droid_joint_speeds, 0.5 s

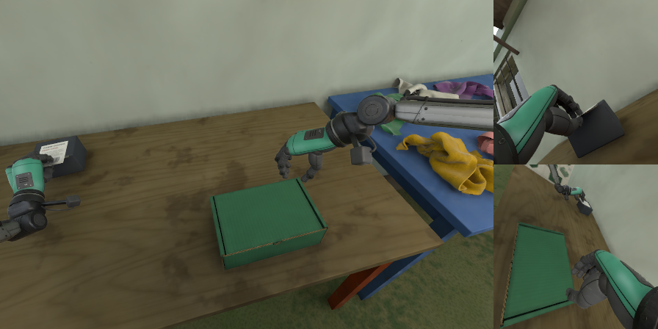R joints 107 53 -116 103 117 -38 -37, 486 -117 935, 1 4 -100, 33 94 4, 30, tips 15 25 124, 21 69 125, 4 70 126, -12 70 121, -27 72 109. L joints 51 59 -89 53 112 54 -13, 606 597 858, 82 35 -46, -43 -17 -89, 0, tips 16 -40 124, 21 -54 125, 4 -55 125, -13 -52 122, -28 -51 109. Torso joints 278. Base. Head 0 40. Camera 124 0 1334, 71 0 -71, 0 -100 0

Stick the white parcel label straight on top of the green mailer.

[0.00, 0.00, 0.00, 0.00, 0.00, 0.00, 0.00, 0.69, 0.000, 0.000, 0.000, 0.000, 0.000, 0.000, 0.000, 0.000, 0.000, 0.000, 0.000, 0.000, 0.000, 0.000, 0.000, 0.00, 0.00, 0.00, 0.00, 0.00, 0.00, 0.00, 1.00, 0.000, -0.003, -0.001, 0.000, 0.000, 0.000, -0.001, 0.003, -0.001, -0.001, 0.001, -0.002, 0.000, 0.000, 0.000, 0.000, 0.000, 0.000, 0.000, 0.00, 0.00]
